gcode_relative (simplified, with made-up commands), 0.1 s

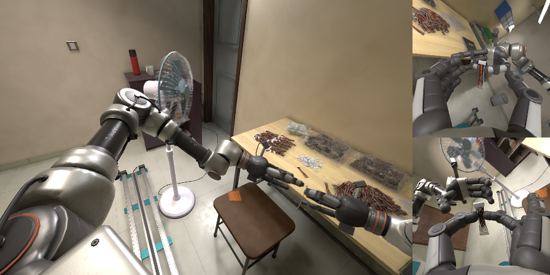R 581 -2 950, 13 98 -16, 61 -20 -77, 7, tips 0 -14 129, 23 87 141, 0 11 130, -23 87 141. L 582 45 968, 21 -96 -19, -66 -28 70, 83, tips 0 56 146, 23 -45 147, 0 -45 147, -23 -48 147. Base. Camera 122 53 1385, 67 49 -55, 59 -81 0

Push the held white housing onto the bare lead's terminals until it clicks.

T1 G91 G1 X-0.2 Y0.2 Z0.9 A-1.9 B0.4 C-1.3 S0.0
T2 G91 G1 X-2.8 Y-1.1 Z0.8 A0.9 B0.4 C1.1 S65.2
T2 M100 (thumb) 0.0 -2.6 0.0
T2 M100 (index) 0.0 3.4 0.0
T2 M100 (middle) 0.0 3.3 0.0
T2 M100 (ring) 0.0 2.9 0.0
